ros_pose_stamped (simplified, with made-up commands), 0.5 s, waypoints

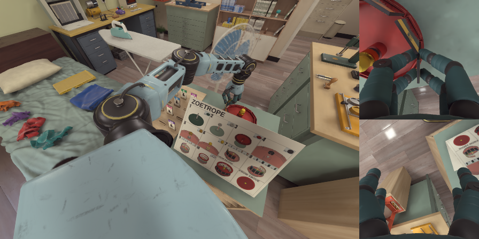R 418 -216 355, 0 0 -100, 0 100 0, 112, tips 19 -66 131, 19 66 131, -19 66 131, -19 -66 131. L 598 338 117, -1 -3 -100, -13 99 -3, 0, tips 18 6 130, 19 -8 131, -19 -8 131, -19 6 130. Base. Head 59 54. Camera 92 63 624, 30 50 -81, 85 -52 0
right_pose: {position: {x: 0.4180, y: -0.2155, z: 0.3553}, orientation: {x: 0.000, y: -1.000, z: 0.001, w: 0.001}}
right_gripper: {position: 0.1117}
right_thumb: {thumb_x: 0.0186, thumb_y: -0.0659, thumb_z: 0.1312}
right_index: {index_x: 0.0186, index_y: 0.0657, index_z: 0.1312}
right_middle: {middle_x: -0.0186, middle_y: 0.0657, middle_z: 0.1312}
right_ring: {ring_x: -0.0186, ring_y: -0.0657, ring_z: 0.1312}
left_pose: {position: {x: 0.5981, y: 0.3380, z: 0.1172}, orientation: {x: 0.066, y: -0.998, z: 0.013, w: 0.005}}
left_gripper: {position: 0.0000}
left_thumb: {thumb_x: 0.0184, thumb_y: 0.0061, thumb_z: 0.1304}
left_index: {index_x: 0.0186, index_y: -0.0077, index_z: 0.1311}
left_middle: {middle_x: -0.0186, middle_y: -0.0078, middle_z: 0.1306}
left_ring: {ring_x: -0.0186, ring_y: 0.0064, ring_z: 0.1305}
base: {forward: 0.0000, left: 0.0000, turn_left: 0.000}
head: {pan: 1.023, tilt: 0.942}

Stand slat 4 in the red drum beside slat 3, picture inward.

right_pose: {position: {x: 0.4180, y: -0.2154, z: 0.3553}, orientation: {x: 0.000, y: -1.000, z: 0.000, w: 0.001}}
left_pose: {position: {x: 0.5827, y: 0.3345, z: 0.1172}, orientation: {x: 0.153, y: -0.988, z: 0.013, w: 0.004}}
left_thumb: {thumb_x: 0.0184, thumb_y: -0.0106, thumb_z: 0.1214}
left_index: {index_x: 0.0186, index_y: 0.0203, index_z: 0.1131}
left_middle: {middle_x: -0.0186, middle_y: 0.0142, middle_z: 0.1185}
left_ring: {ring_x: -0.0186, ring_y: -0.0155, ring_z: 0.1176}
base: {forward: 0.0002, left: -0.0001, turn_left: 0.000}
head: {pan: 1.021, tilt: 0.941}
